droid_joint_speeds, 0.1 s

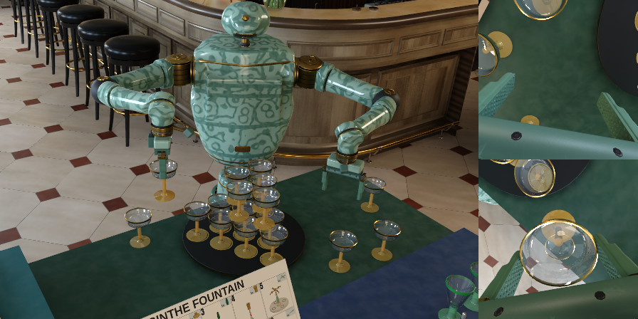R joints 95 53 -83 105 130 -118 0, 479 -268 303, 0 0 -100, 100 3 0, 89. L joints 83 59 -83 103 116 -107 48, 468 316 213, -3 2 -100, -50 -86 0, 110. Torso joints 327. Base. Camera 1974 -118 1136, -88 5 -47, 4 100 3

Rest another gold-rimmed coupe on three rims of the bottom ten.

[0.13, -0.42, -0.14, 0.20, 0.04, 0.10, 0.58, 0.24, -0.21, 0.04, 0.14, -0.70, -0.16, 0.20, -0.84, 0.00, 0.000, 0.000, 0.000, 0.00]
